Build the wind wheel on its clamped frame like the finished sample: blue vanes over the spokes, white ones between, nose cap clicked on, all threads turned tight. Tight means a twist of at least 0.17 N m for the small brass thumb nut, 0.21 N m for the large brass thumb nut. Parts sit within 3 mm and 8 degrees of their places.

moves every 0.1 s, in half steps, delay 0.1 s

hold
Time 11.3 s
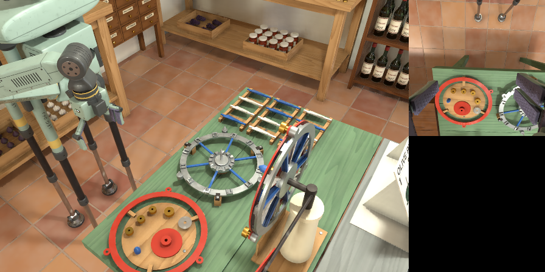C544 R418665430500600500557500582120e332631439

Re502510492
Re506524481
hold
Re503516489
hold
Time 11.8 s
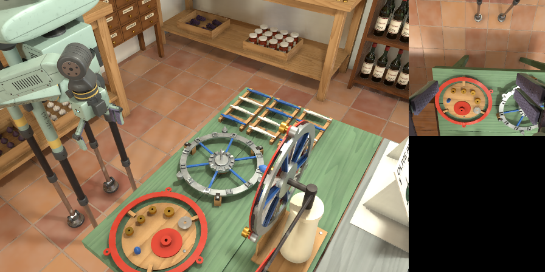C544 R418665430500600500557500582120e333634437

hold
hold
hold
B501503500
B504508500
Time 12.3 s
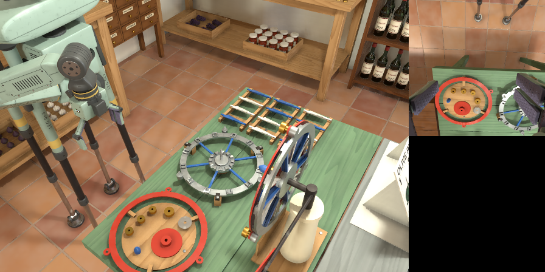C544 R418665430500600500557500582120e334635436

B509515500
B513522500
B516528500
B519533500
B521537501
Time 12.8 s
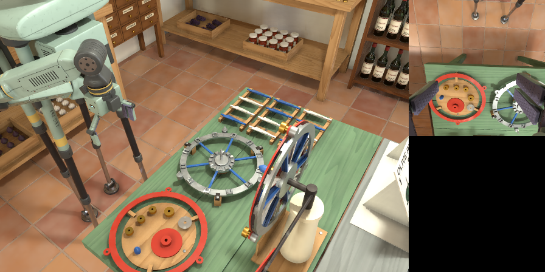C544 R430665436500600500557500582120e346635442

B523540501
B524542500
B524543500
B524542500
B523540500
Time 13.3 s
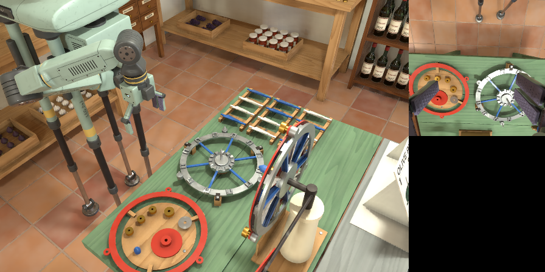C544 R453665447500600500557500582120e368635453

B521538500
B519534500
B517530501
B513523500
B510517500
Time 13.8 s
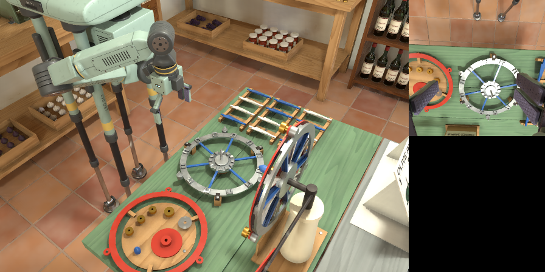C544 R471665455500600500557500582120e386634461

B506510500
hold
hold
hold
hold
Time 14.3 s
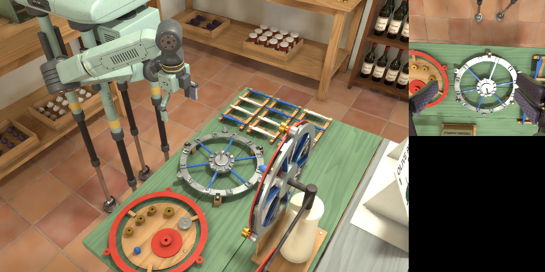C544 R473665456500600500557500582120e388635462

hold
R505500504500504500460
R511502512500512500460
R529508532500528500460
R547518550500546500460e533468494
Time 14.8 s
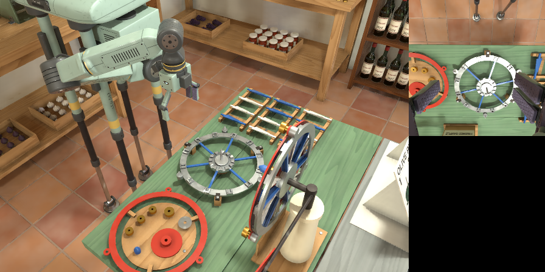C544 R475665458500600500562500578114e389633462

R564538570500566500461e554488469
R576560584500578500500e572500453
R582574590499584498500e587500451
R584578589501584497500e605510446
R585580591501586497500e626528440
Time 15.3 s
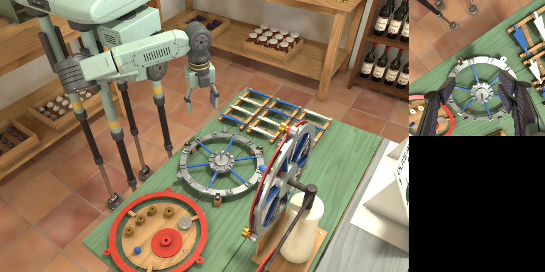C544 R495680480499600499598501519071e410629452

R585580591501584497500e643536444
R584582589501584497500e647538458
R580580587501580497500e644526478
R565574572501566497500e625534488
R551568557501552497500e596532494
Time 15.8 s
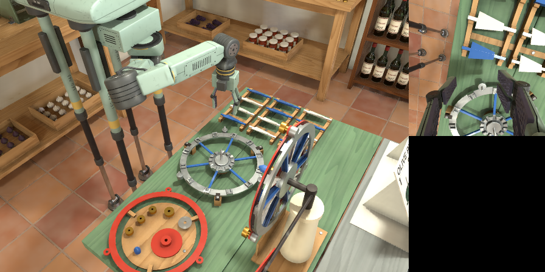C544 R513699500499600499590501456071e440635444

R530548531501530497500
R514528513501514497500
R505510504
hold
R502500499
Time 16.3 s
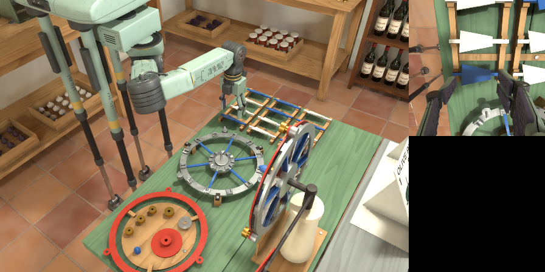C544 R519708506500600500580500439071e454640443

hold
hold
hold
R497510499
R496522500
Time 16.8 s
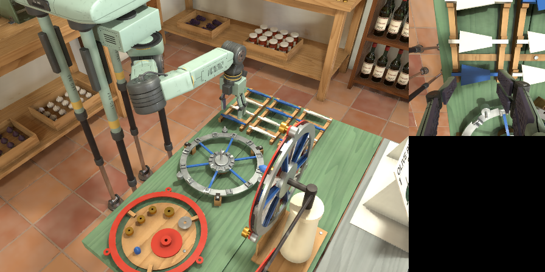C544 R519708505500600500580500440071e454640443

R496530500
R498530501
R500524500
R500516500
R499510498
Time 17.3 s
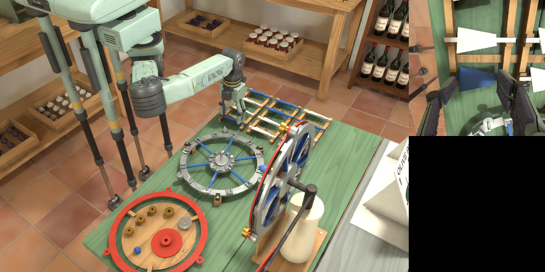C544 R518714505500600500580500440071e454642442

R500506500500500500483
R500504500
hold
hold
hold
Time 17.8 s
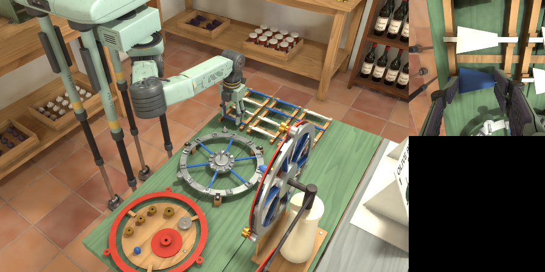C544 R518715506500600500580500440062e455643442

hold
R502500499
R502492499
R501480497500502500500
R501454493500510500500
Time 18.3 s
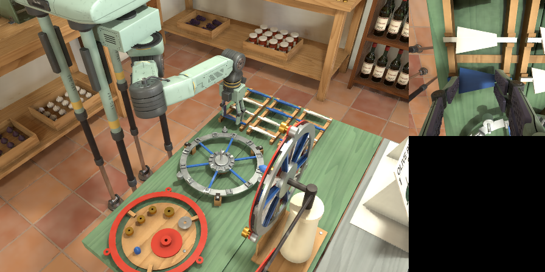C544 R518714505500600500579500439061e454642442

R502434483500522500500
R505424463500546500500
R508428443500570500500e461490498
R512448428500588500500e460500497
R514472420501598502500e460490501
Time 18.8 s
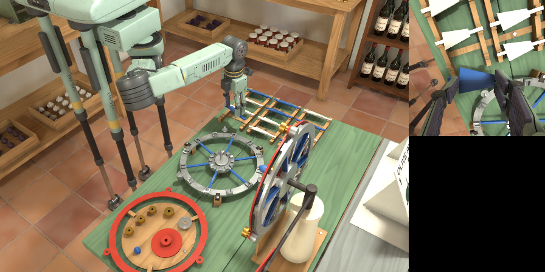C544 R520697494501600500543500410061e445637443

R515490417501602502500e467504497
R515496417500604500500e473510496
R515502417497604499500e476496502
R514502416497604499500e478486505
R512502416498602501500e485508497
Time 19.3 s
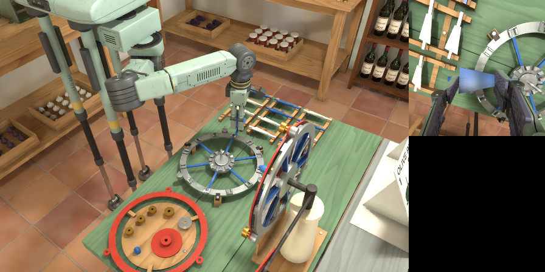C544 R524696473500600500454500411061e438636443

R513504418500600500500e491512496
R514516420500598500500e494500501
R514524424497594499500e497492504
R509534441497576499500
R507536458497554499500
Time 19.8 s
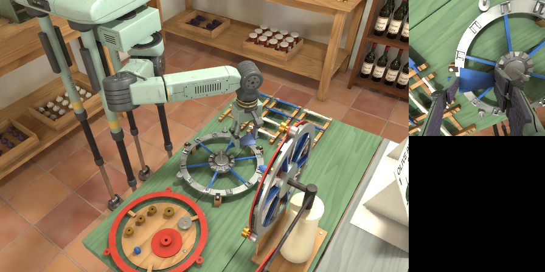C544 R527700454500600501404500473061e437637443

R504528478500530500500
R502516492
hold
R500502500
hold
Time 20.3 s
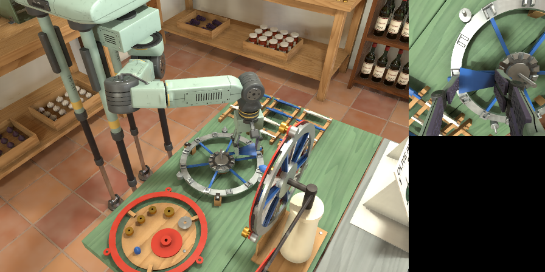C544 R527704451500600500401500486061e437638443

hold
R498510501
R498518501
R497524499499500498500
R500524500
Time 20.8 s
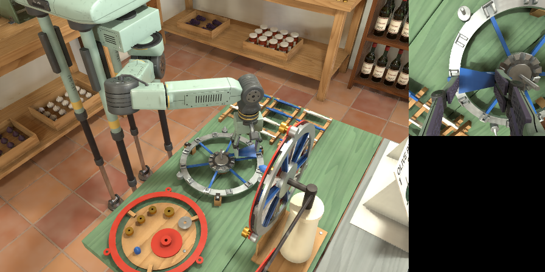C544 R527708451500600500401500486061e437640442

R500520500
R500514500
R500510500
R500508500
hold
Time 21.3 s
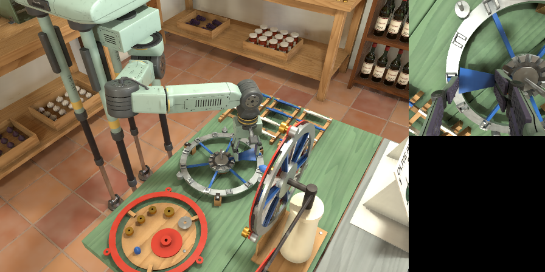C544 R527711451501600500401501486061e437641442

R500502500500500500510
R500502500500500500508
hold
hold
hold
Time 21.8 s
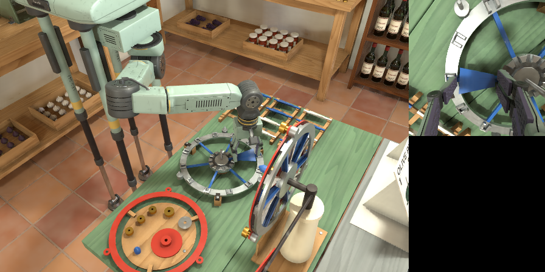C544 R527712451500600500401500486069e437641442

hold
R500490500
R503478501
R513456502500506500500
R527440508500514500500
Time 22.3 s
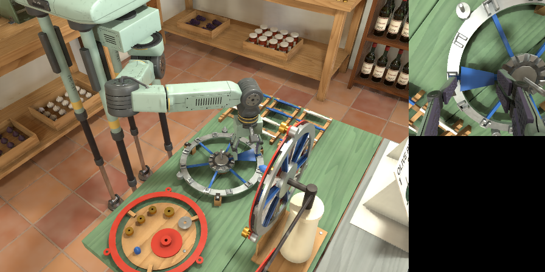C544 R528707451500600500401500488069e438639442

R556444520500528500500e556488504
R585462532500544500500e589508500
R607486538500554500500e611508509
R617500542500560500500e620498522
R621514544500562500500
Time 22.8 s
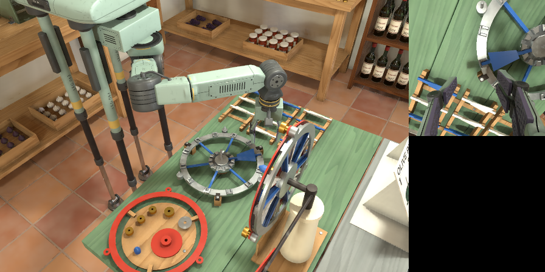C544 R546699457500600500402500521069e454638443

R615526541499558498500
R594536532499548498500
R563538521499534498500
R535530511499520498500
R514520506
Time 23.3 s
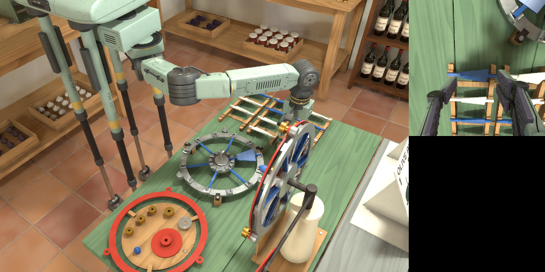C544 R570707466499600500420499559069e481641452

hold
R500502500
hold
hold
R501512497
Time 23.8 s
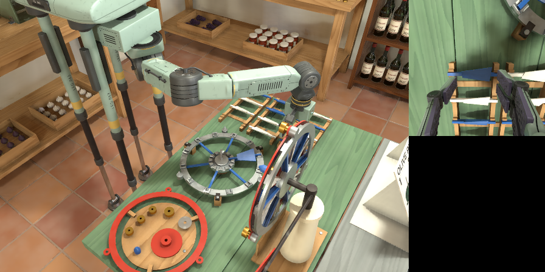C544 R571708466500600500420500560069e481641452

R500522496
R500530496500502500500
R501530497
R500526500
R501518502
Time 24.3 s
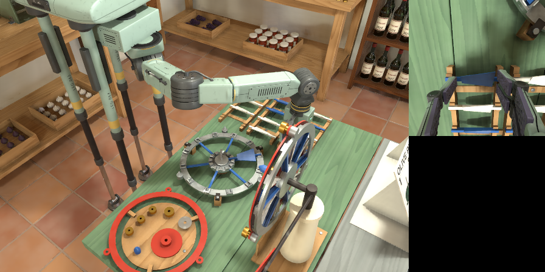C544 R571714465500600500420500561069e482644451

R500510500
R500506500500500500485
hold
R500502500
hold
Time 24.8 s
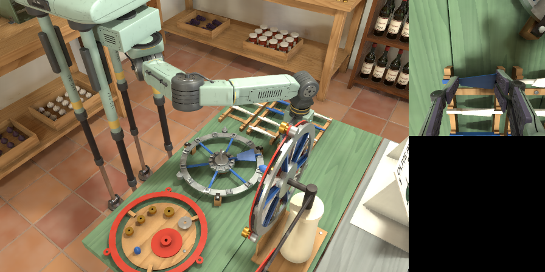C544 R571716465500600500420500561062e482645451

hold
hold
R500500500500500500492
R500492500
R497478499500498500500
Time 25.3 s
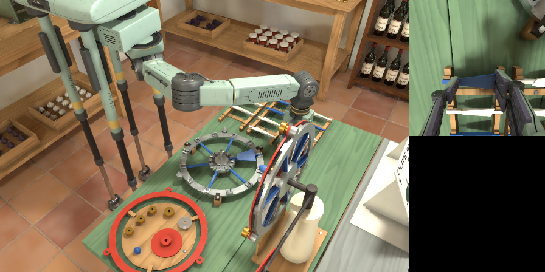C544 R571716465500600500420500561061e482645451

R493450495500488500500
R484428491500474500500
R468422478500448500500
R453428466500424500500
R442452459500408500500
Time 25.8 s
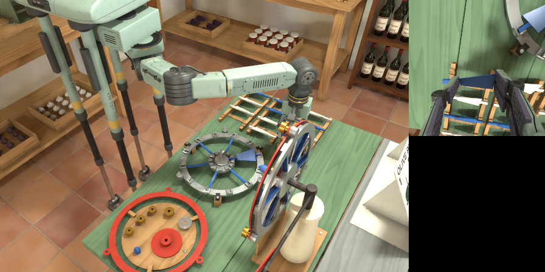C544 R566701462501600500407501537061e478639450

R435474455500398500500
R434492456499394503500e438522472
R433498454499390503500
R435502455499394503500
R435502455501394502500
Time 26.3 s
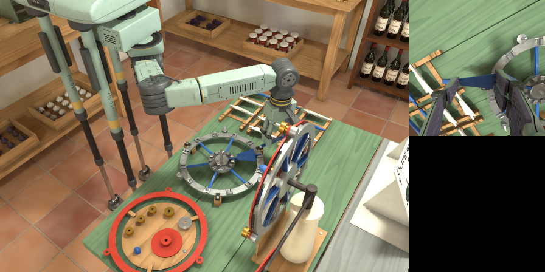C544 R549696451501600500414500449061e461641444

R433502454500392500500
R433500454500390500500
R434500456498394501500
R435504455499394503500
R436514457499396503500
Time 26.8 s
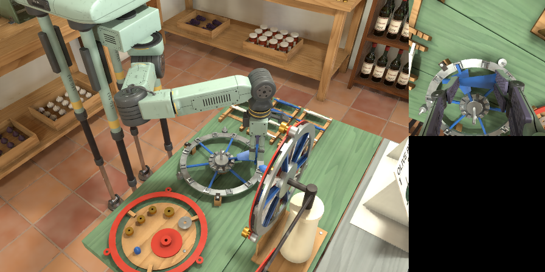C544 R530696438501600500502500400061e441648440

R439524458501402502500
R450534465500418500500
R464538474500440500500
R482530487498466501500
R493518495
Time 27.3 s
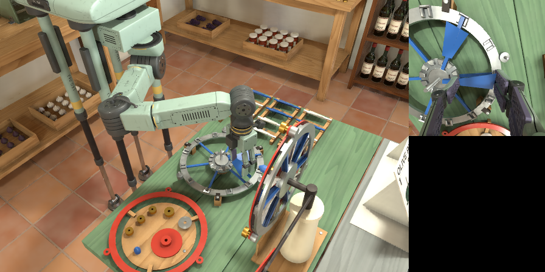C544 R519704431501600500560500420061e430656439

R499506498498496501500
R500502500
R500500500500500500500
hold
hold
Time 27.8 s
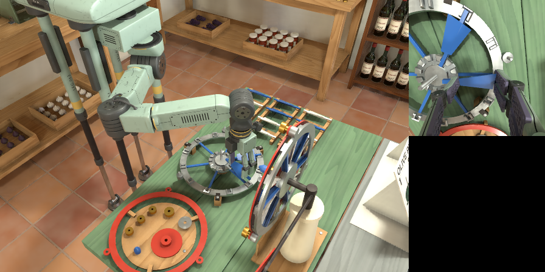C544 R519705430500600500561500421061e430656439

hold
R500510500
R500520500
R500526500
R500524500
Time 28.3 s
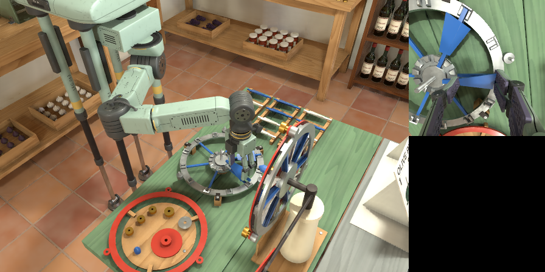C544 R519708430500600500561500421061e430658439

R500518500500502500500
R500514500
R500510500
R500508500
hold
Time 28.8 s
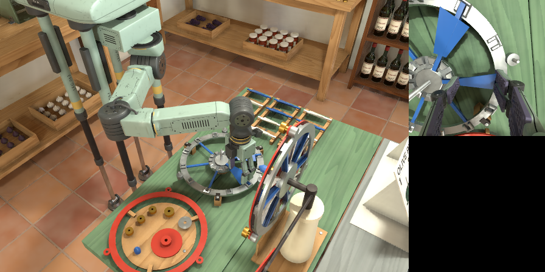C544 R519711430500600500561500420061e430659439

R500504500500500500510
R501502502500500500508
hold
hold
hold
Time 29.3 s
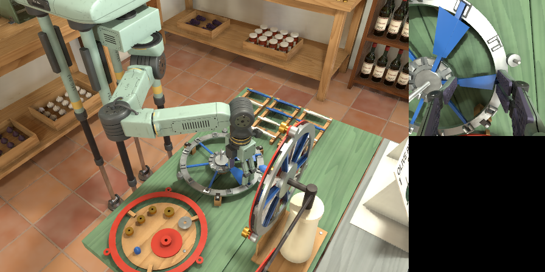C544 R519712431500600500561500420069e430660439

hold
R499492498
R500480500
R505458509500498500500
R511442521
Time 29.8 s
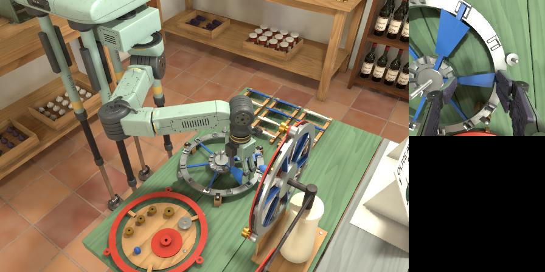C544 R519708431500600500561500421069e430657439

R526444545500496500500e530476500
R539460570500494500500
R552480593500490500500
R558492605500490500503
R560500609500490500500
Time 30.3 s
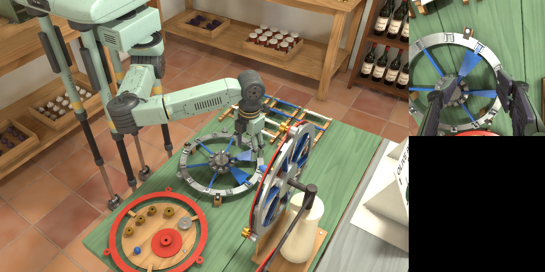C544 R530699449500600499566499425069e441652439

R561502610502488499500
R560500609502488499500
R561500610502490499500
R560500609500490500500
R560500609500490500500
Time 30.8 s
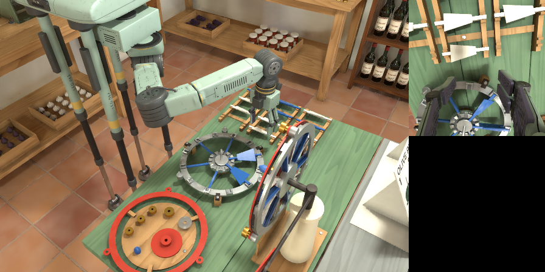C544 R544699475500600500572500430072e458650441

R561502610502488499500
R561506610502490499500e599502540
R559514607502490499500e596510544
R554526598500490500500
R543534577502492499500
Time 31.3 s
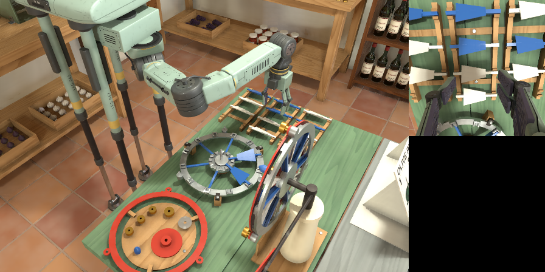C544 R561701505499600500579500438072e488650453

R531536554
R516528526501498497500
R506514511
R501506502
hold
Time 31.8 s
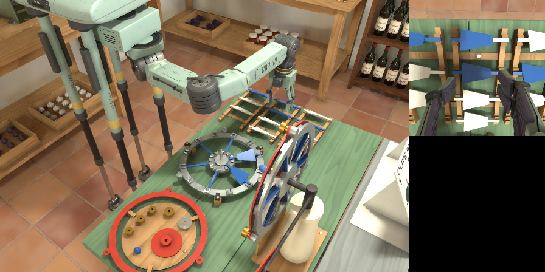C544 R565707512500600500580500440072e494652456

hold
hold
hold
hold
R500512500
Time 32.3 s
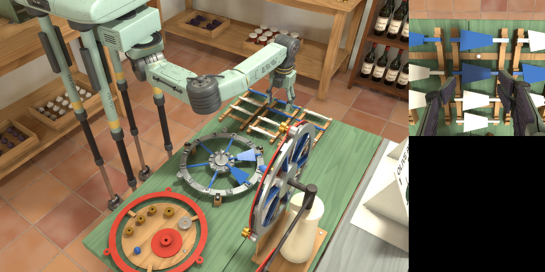C544 R565707512500600500580500440072e494652456

R499524503500502500500
R499532503
R501530502
R500524500
R499518498
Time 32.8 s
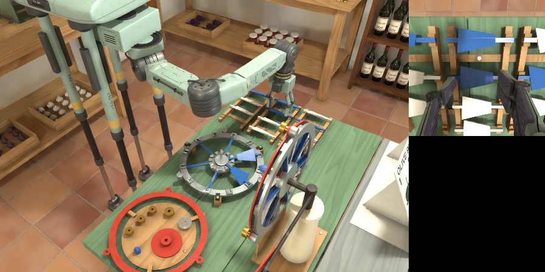C544 R565714513500600500579500439072e494655456

R500510500
R500506500500500500482
hold
hold
hold
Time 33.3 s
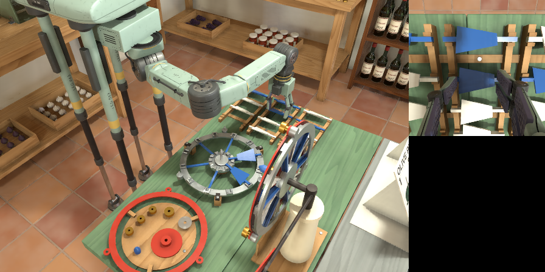C544 R565716513500600500579500439065e494656456

hold
hold
R500500500500500500492
R500492500
R499476498500498500500
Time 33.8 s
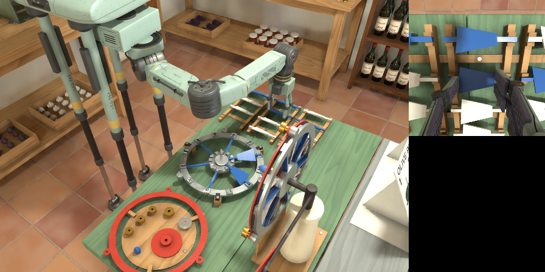C544 R565715513500600500579500439061e494656456

R492450489500492500500
R479428473500484500500
R458416447498468501500
R440414421498452501500
R425422402501442502500
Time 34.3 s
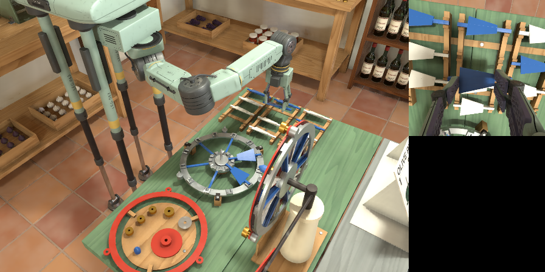C544 R559700505501600500588499453061e488650453

R419438396501436502500e389472457
R417464395499434503500e385480464
R417486395497434504500e380480471
R416498393499436503500e383496476
R417500390499434503500e380486487
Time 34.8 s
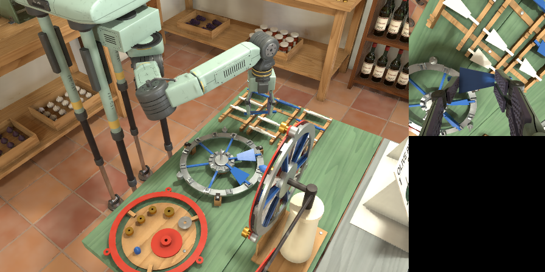C544 R538689479501600500600499508061e460645443

R416502393499434503500e387502492
R415502391498434501500e389500500
R418500392500434500500e396504505
R419500394498434501500e406492514
R418502397499436503500e416494517
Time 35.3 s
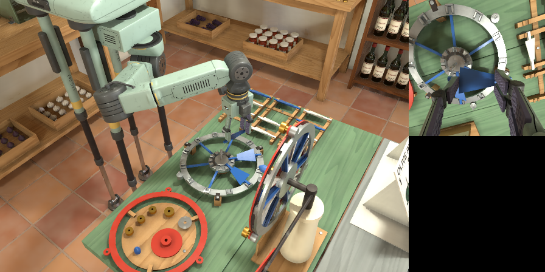C544 R517689451501600501579499562061e430644441

R420504397498436501500e426510514
R430520411498444501500
R443542426498454501500
R467562454498472501500
R486568478498486501500
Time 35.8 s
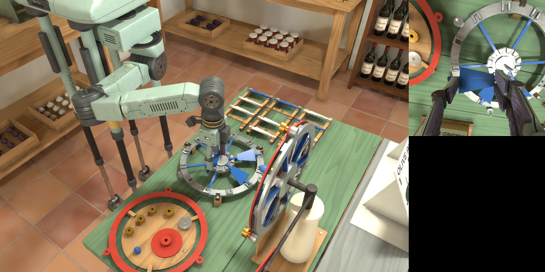C544 R498696428500600500540499592061e411652444

R497554495
R500532500500498500500
hold
hold
R500500500
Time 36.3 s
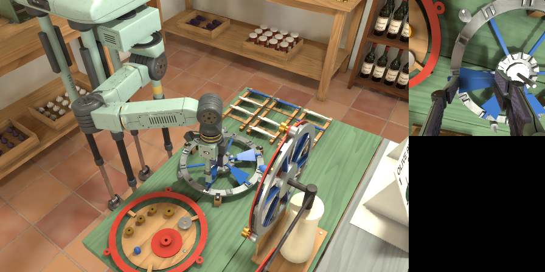C544 R498704427500600500537500593061e410656444

hold
hold
hold
R501510502
R501520502
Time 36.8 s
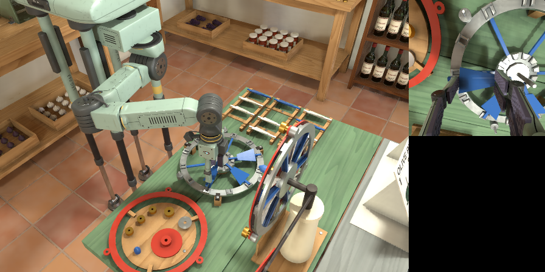C544 R498705427500600500538500593061e410656444

R500526500
R500522500
R500518500
R500514500
R500510500
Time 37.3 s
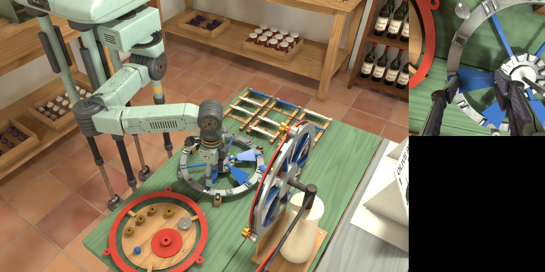C544 R498710427500600500538500593061e410659444

R500508500
R500506500
R500504500500500500510
R500502500500500500508
hold
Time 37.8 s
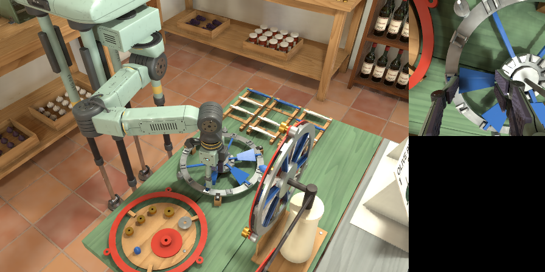C544 R498712427500600500538500593065e409659444

hold
hold
hold
R500490500
R500476500
